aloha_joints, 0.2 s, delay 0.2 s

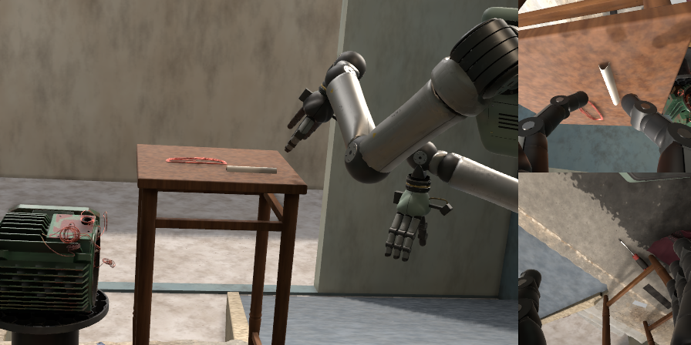R joints -15 -9 5 121 -26 -107 -72, 362 -200 473, 0 0 -100, 0 100 0, 126, tips 0 -75 145, 23 74 147, 0 74 147, -23 74 147. L joints 43 -10 -37 85 -28 -111 1, 635 -36 706, 48 21 -85, -48 88 -5, 33, tips 0 26 145, 23 -103 129, 0 -24 146, -23 -103 129. Torso joints 467. Camera -406 1581 1064, 56 -80 -22, -81 -59 8
[0.743, -0.169, -0.642, 1.482, -0.488, -1.933, 0.016, 0.26, 0.000, 0.026, 0.145, 0.023, -0.103, 0.129, 0.000, -0.024, 0.146, -0.023, -0.103, 0.129, -0.256, -0.152, 0.080, 2.106, -0.456, -1.863, -1.249, 1.00, 0.000, -0.075, 0.145, 0.023, 0.074, 0.147, 0.000, 0.074, 0.147, -0.023, 0.074, 0.147, 0.467]

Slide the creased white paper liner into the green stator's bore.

[0.744, -0.155, -0.652, 1.457, -0.486, -1.900, 0.025, 0.26, 0.000, 0.026, 0.145, 0.023, -0.103, 0.129, 0.000, -0.025, 0.146, -0.023, -0.103, 0.129, -0.256, -0.150, 0.079, 2.103, -0.456, -1.861, -1.248, 1.00, 0.000, -0.075, 0.145, 0.023, 0.074, 0.147, 0.000, 0.074, 0.147, -0.023, 0.074, 0.147, 0.467]
